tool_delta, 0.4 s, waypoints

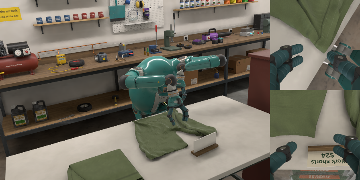R 198 649 1269, 15 96 -23, 85 0 52, 63, tips 0 -41 145, 12 40 146, -12 40 146. L 257 691 1695, -19 94 -27, -81 1 59, 41, tips 0 29 146, 12 -28 147, -12 -29 147. Base. Camera 781, -3 33 94, 100 8 0

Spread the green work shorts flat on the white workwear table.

R490576497498499496502t500499500i500502500m500501500 L509490490504488449501t500501500i500499500m500500500 B500500500
